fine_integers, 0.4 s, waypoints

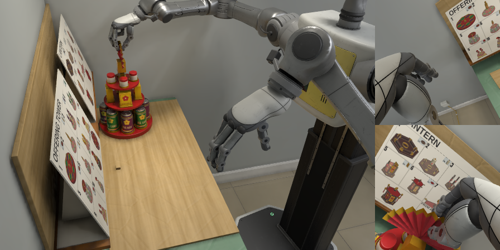R 580 -631 402, 21 -4 -98, 96 -17 21, 5, tips 17 38 134, 25 59 136, 7 60 135, -11 47 60. L 572 238 515, 0 0 -100, -100 0 0, 104, tips 9 10 133, 25 -112 135, 7 -113 135, -11 -113 131. Base. Camera 907 649 948, -37 -72 -59, -90 43 4
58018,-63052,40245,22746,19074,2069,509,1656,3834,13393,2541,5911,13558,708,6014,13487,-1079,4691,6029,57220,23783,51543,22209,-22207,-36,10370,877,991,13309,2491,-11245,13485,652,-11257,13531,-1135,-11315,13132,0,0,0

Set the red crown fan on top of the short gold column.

58195,-62985,39779,22744,19075,2070,0,1656,5734,12693,2366,4856,13161,597,5258,13122,-1078,4697,6029,57206,23797,51549,22203,-22209,-11,10370,877,991,13309,2492,-11245,13485,653,-11257,13531,-1135,-11315,13132,-6,2,-5
